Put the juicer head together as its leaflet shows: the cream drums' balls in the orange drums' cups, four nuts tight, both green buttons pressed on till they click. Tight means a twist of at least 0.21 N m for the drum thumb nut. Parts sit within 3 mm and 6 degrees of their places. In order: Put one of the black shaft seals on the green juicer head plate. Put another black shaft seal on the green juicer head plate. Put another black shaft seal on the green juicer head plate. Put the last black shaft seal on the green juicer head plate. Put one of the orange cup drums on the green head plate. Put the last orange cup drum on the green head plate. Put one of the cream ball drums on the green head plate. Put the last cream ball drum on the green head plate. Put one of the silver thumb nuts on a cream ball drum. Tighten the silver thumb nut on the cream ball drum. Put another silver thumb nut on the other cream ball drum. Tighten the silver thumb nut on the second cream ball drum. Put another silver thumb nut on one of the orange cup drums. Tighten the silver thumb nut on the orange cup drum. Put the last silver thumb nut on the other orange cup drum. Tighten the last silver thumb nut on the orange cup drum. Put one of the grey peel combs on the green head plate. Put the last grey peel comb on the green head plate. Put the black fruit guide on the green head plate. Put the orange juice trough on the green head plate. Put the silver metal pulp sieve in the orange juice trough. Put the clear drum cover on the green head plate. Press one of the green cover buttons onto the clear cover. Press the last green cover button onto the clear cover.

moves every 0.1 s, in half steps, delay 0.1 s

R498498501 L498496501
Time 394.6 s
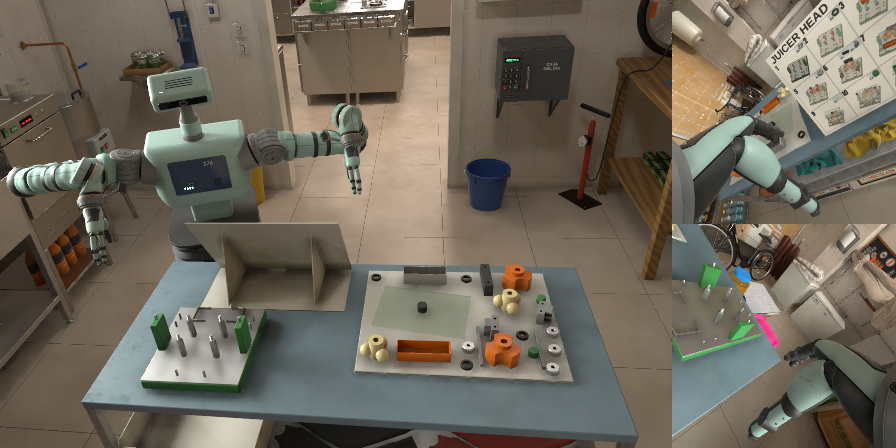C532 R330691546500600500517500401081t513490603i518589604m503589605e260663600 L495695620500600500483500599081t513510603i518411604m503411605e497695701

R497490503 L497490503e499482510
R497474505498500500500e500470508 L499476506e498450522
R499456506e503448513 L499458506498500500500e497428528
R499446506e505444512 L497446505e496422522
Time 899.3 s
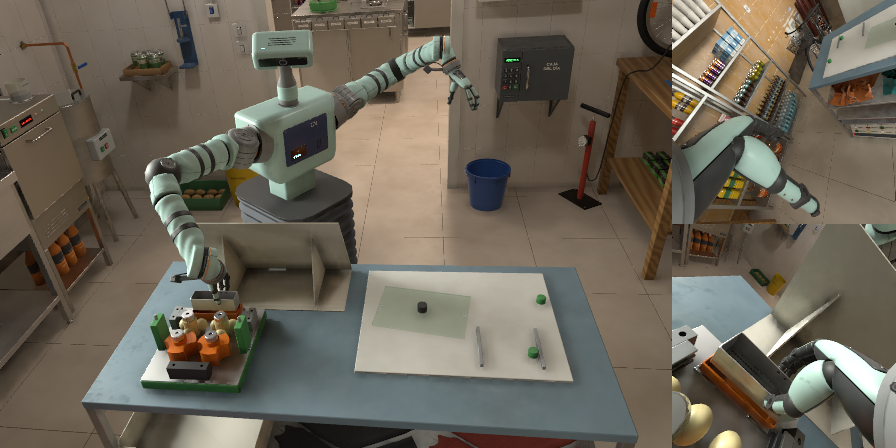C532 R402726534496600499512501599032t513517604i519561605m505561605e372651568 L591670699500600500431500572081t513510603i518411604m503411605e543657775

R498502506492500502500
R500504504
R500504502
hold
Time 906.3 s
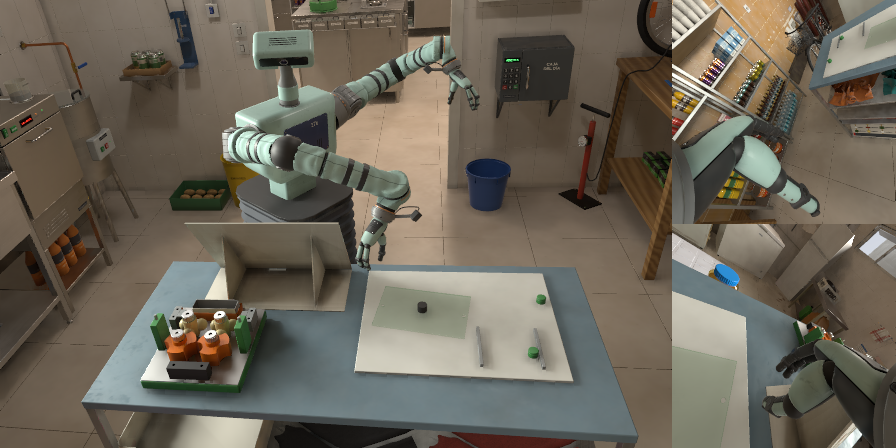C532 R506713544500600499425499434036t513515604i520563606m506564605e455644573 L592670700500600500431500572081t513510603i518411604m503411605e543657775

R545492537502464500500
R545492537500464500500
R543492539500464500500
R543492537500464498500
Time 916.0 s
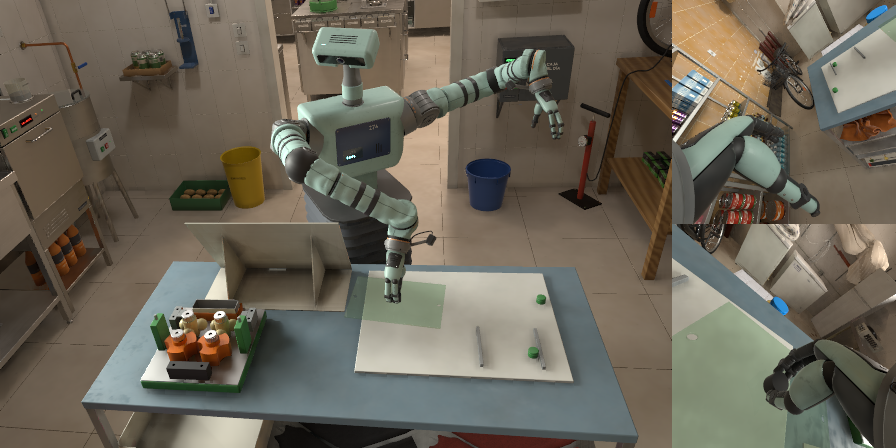C532 R515727524500600500457500410019t512524604i521555605m505554605e463651567 L640670632500600500464500593081t513510603i518411604m503411605e623657720

R400468464
R399468462500498500500
R397468463500498500500
R396468465500496500500
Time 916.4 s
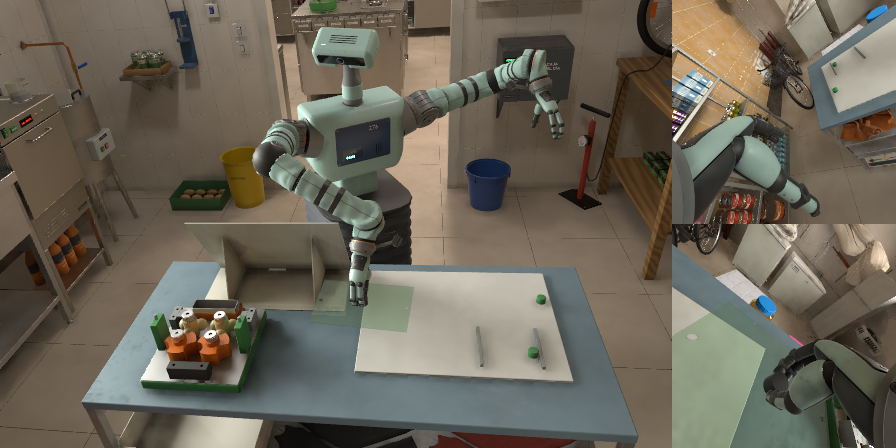C532 R493721515500600499459500409019t512524604i521555605m505554605e444645566 L640670632500600500464500593081t513510603i518411604m503411605e623657720

R397468467
R397468472500498500500
R394466477
R393466484500496500500t503517495i498491497
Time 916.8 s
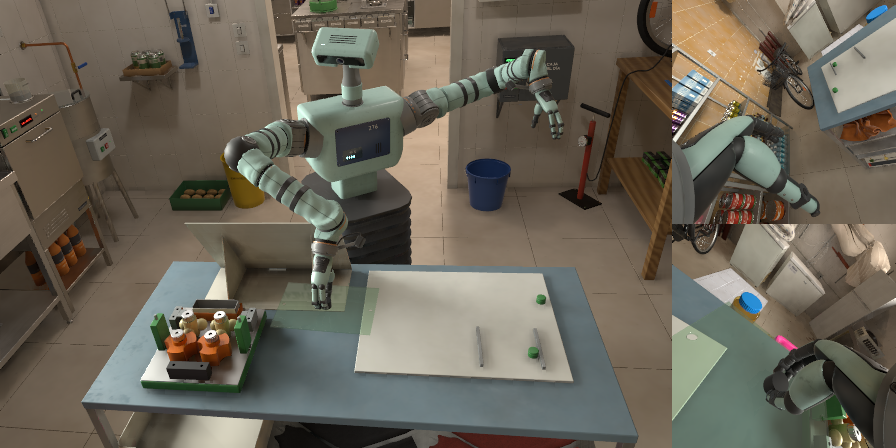C532 R473716508501600500461500408019t512524604i521555605m505554605e426641570 L640670632500600500464500593081t513510603i518411604m503411605e623657720

R393468490
R393468495499498503500
R393468501498498501500
R394468503500496500500
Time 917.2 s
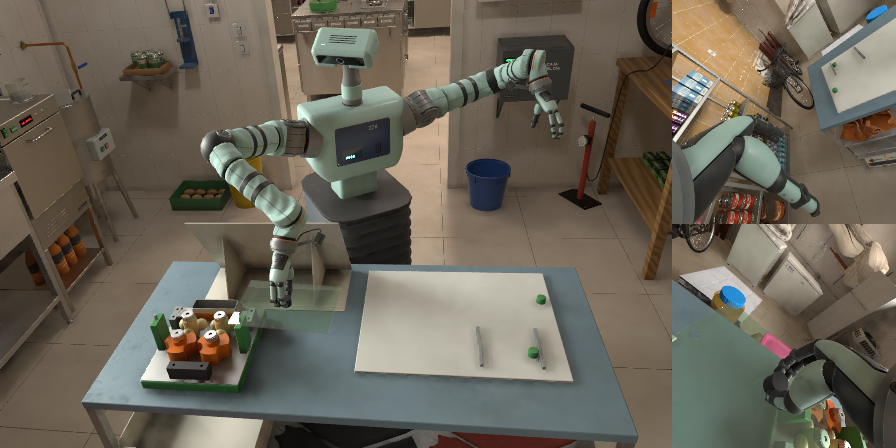C532 R450709505500600499463499407019t513523604i520555605m505554605e409639578 L639670632500600500464500593081t513510603i518411604m503411605e623657720

R393468505500496500500
R393468505
R393468505500498500500
R393470505500496500500
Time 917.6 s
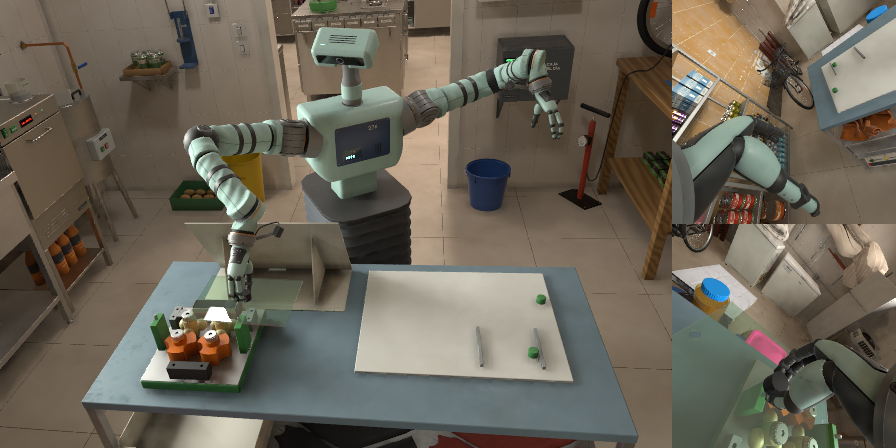C532 R423702505501600499466499406019t513523604i520555605m505554605e396639589 L639670632500600500464500593081t513510603i518411604m503411605e623657720

R393476507
R397492506498498501500
R407512504498496501500
R433534505
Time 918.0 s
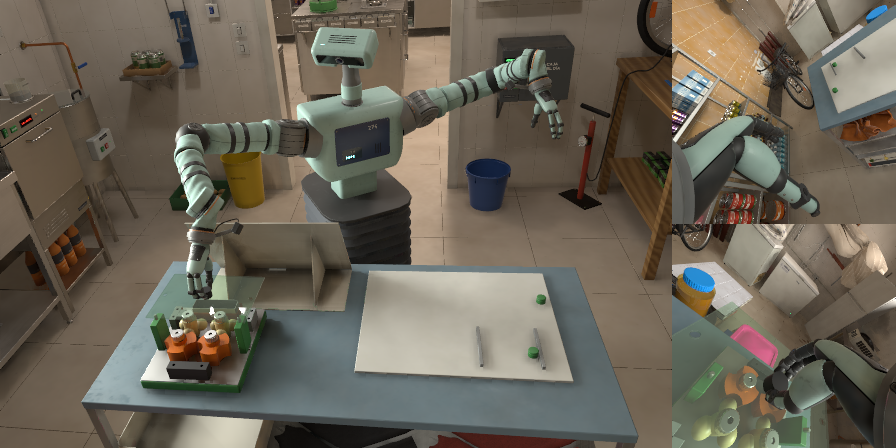C532 R403699506501600499468499405019t513523604i520555605m505554605e388641598 L639669632500600500464500593081t513510603i518411604m503411605e623657720

R458546503
R480544504
R494534502
R501518502
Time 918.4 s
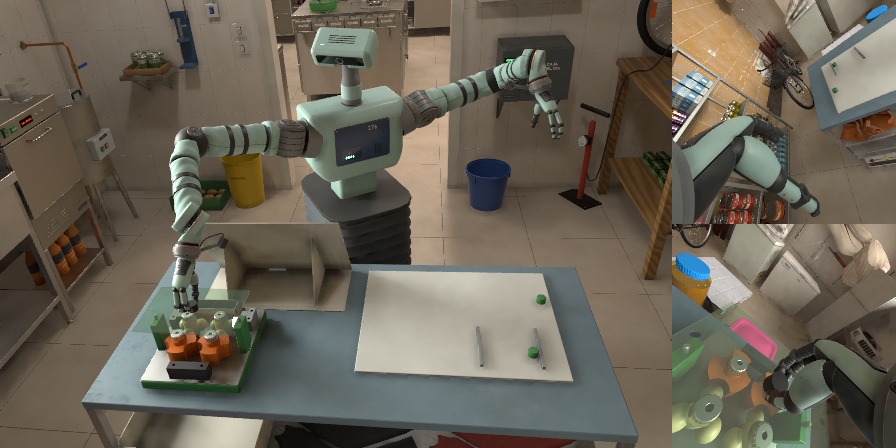C532 R392709506501600499469499405019t513523604i520555605m505554605e387643599 L639670632500600500464500593081t513510603i518411604m503411605e624657720

R501506504
hold
R499496503500498500500
hold
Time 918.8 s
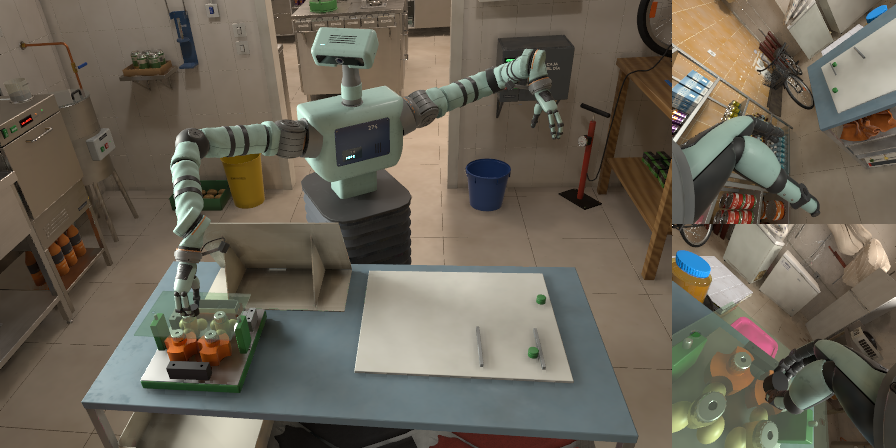C532 R392712506501600499469499405019t513523604i520555605m505554605e387644598 L639669632500600500464500593081t513510603i518411604m503411605e624657720

R501494502500500500500
hold
hold
hold
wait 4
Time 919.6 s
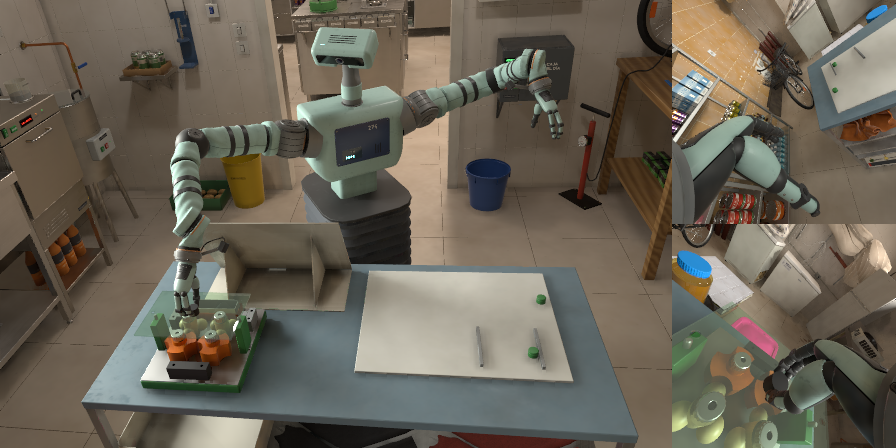C532 R392712506501600499470499405019t513523604i520555605m505554605e387644598 L639670632500600500464500593081t513510603i518411604m503411605e624657720

R503496503t501517495m500493498
hold
hold
hold
hold
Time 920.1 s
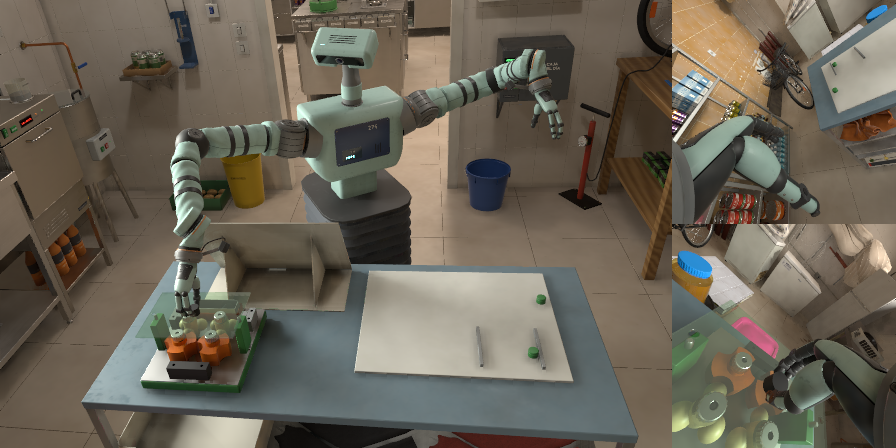C532 R393712506501600499470499405019t513523604i520555605m505554605e387644598 L639670632500600500464500593081t513510603i518411604m503411605e624657720

hold
hold
R502498506
R503500507501502504500
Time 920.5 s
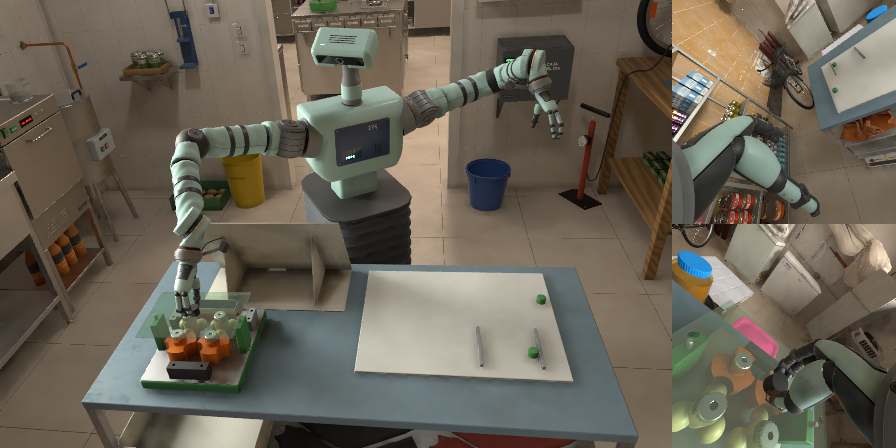C532 R392712506501600499470499405019t513523604i520555605m505554605e387644598 L639670632500600500464500593081t513510603i518411604m503411605e624657720

R501502508
R502500506501502502500
R499500503
R501504502
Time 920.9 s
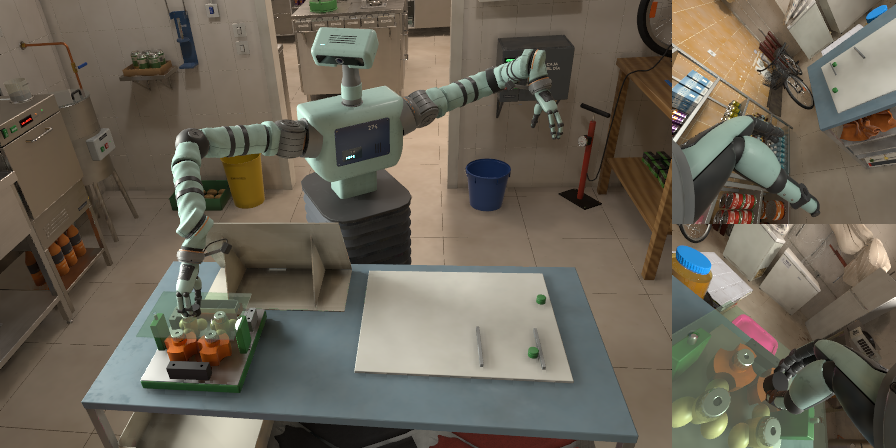C532 R393713507499600500468499405019t512523604i520555605m505554605e387644598 L639670632500600500464500593081t513510603i518411604m503411605e624657720

R501506502
R499504503
R499504503
R501504504
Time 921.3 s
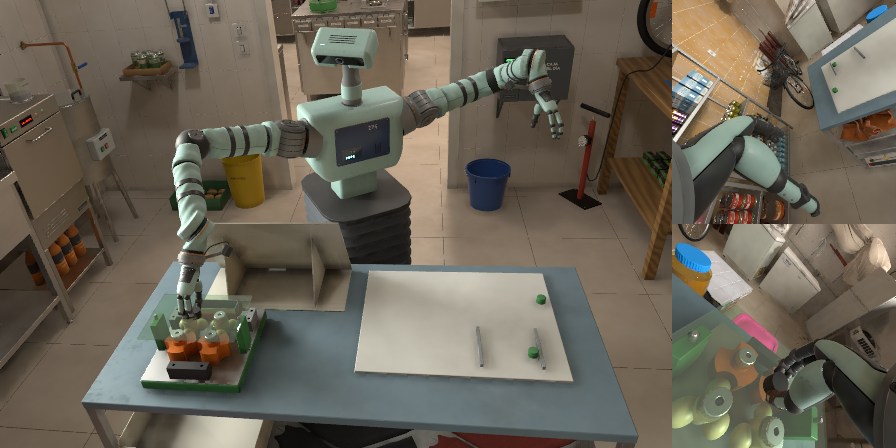C532 R393715507499600500468499405019t512523604i520555605m505554605e387644597 L639670632500600500464500593081t513510603i518411604m503411605e624657720

R501504504
R501506502
hold
hold
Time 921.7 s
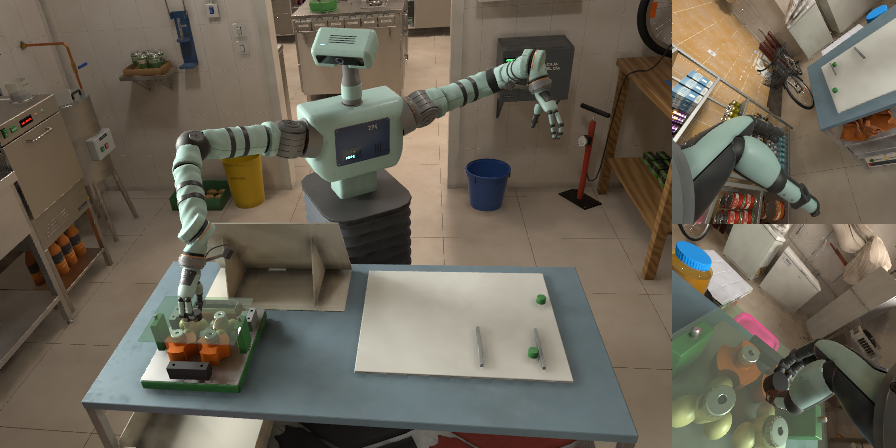C532 R393718507499600500468499405019t513524604i520555605m505554605e388645597 L639670632500600500464500593081t513510603i518411604m503411605e624657720

hold
R499498503t501509498i499495499m500496499
Rt500499500i500499500m500499500
Ri500501500m500501500
Rt500499500i500502500m500502500
Rt500499500i500502500m500503500
Rt500498500i500503500m500503500
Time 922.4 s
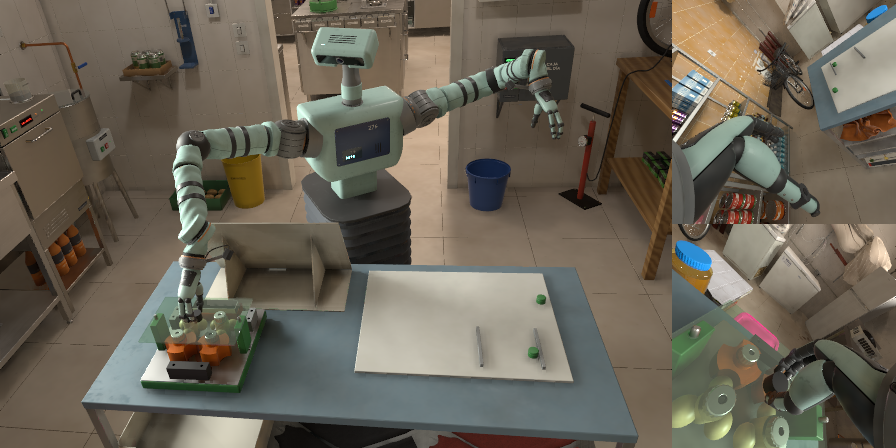C532 R393718507499600500468499405023t512521604i520557605m505556605e388645597 L639670632500600500464500593081t513510603i518411604m503411605e624657720

Rt500493500i500506500m500507500
Rt500494500i500505500
hold
hold
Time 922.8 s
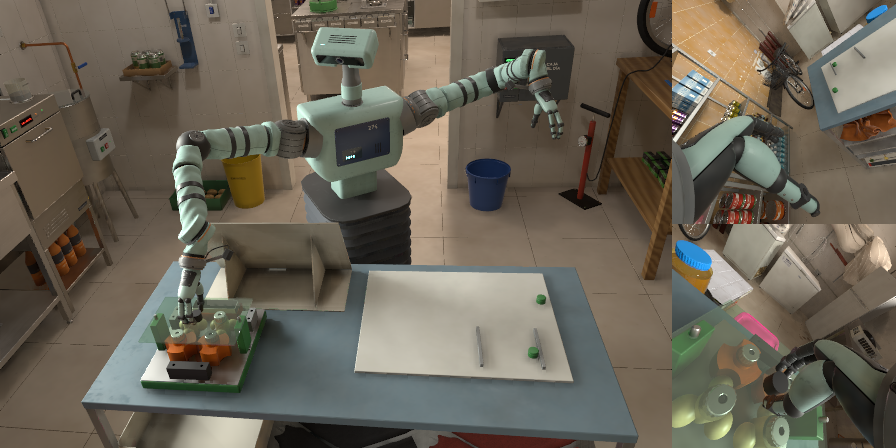C532 R393718507499600500468499405034t512516604i520563605m505563606e388645596 L639670632500600500464500593081t513510603i518411604m503411605e624657720

hold
hold
R501488502
R501470502
R501458502t500501500i500499500m500499500
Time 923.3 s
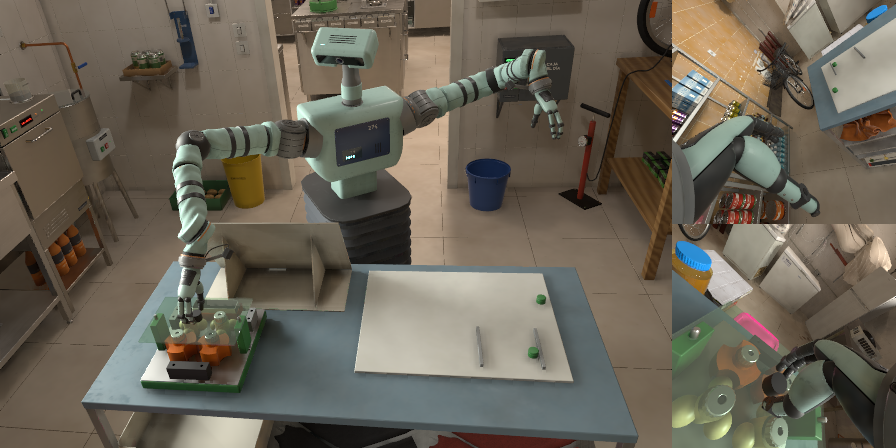C532 R393716507499600500468499405036t512515604i520563605m505564606e388645597 L639670632500600500464500593081t513510603i518411604m503411605e624657720

R499456503
R500462504
R501470502
R498480501
